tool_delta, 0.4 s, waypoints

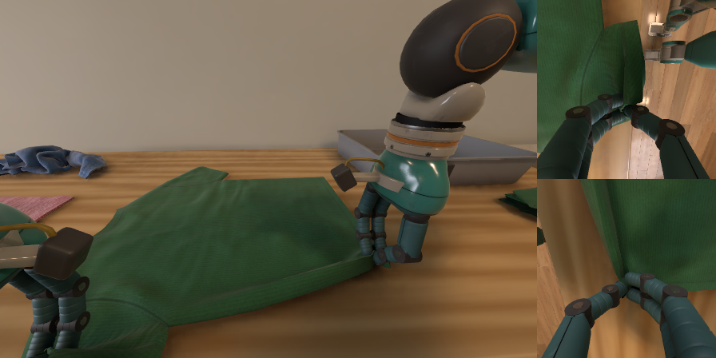R 155 210 192, 0 100 1, -6 -1 100, 0, tips 0 -6 146, 12 6 146, -12 7 146. L -196 210 76, 0 100 -1, 5 -1 -100, 0, tips 0 4 146, 12 -7 147, -12 -8 147. Base. Head -3 27. Camera 246, 0 45 89, 100 0 0

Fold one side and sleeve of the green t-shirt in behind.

R500498499500500500500t500528482i500480490m500479489 L500502499500500500500t500471481i500523487m500524487
